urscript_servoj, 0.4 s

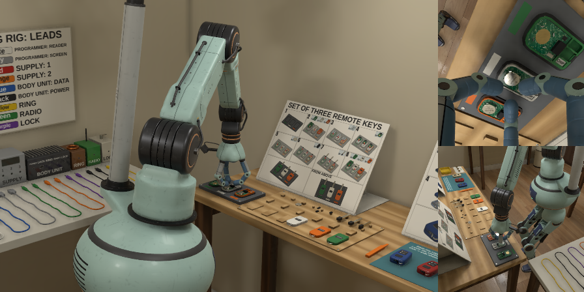R joints -49 47 90 -9 38 35, 344 428 28, 0 1 -100, 93 36 1, 21, tips 0 -19 133, 16 9 133, -16 9 133. Torso joints 287. Base. Camera -509 -1327 770, 40 87 -30, 91 -41 2
servoj([-0.8577, 0.8248, 1.5732, -0.1515, 0.6588, 0.6063])
rq_move(217)
set_thumb([0.000, -0.019, 0.133])
set_index([0.016, 0.009, 0.133])
set_middle([-0.016, 0.009, 0.133])
set_torso([0.287])
set_base([0.000, 0.000, 0.0000])

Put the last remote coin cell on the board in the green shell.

servoj([-0.7110, 0.7691, 1.6016, -0.1289, 0.6732, -0.0020])
set_middle([-0.015, 0.009, 0.133])
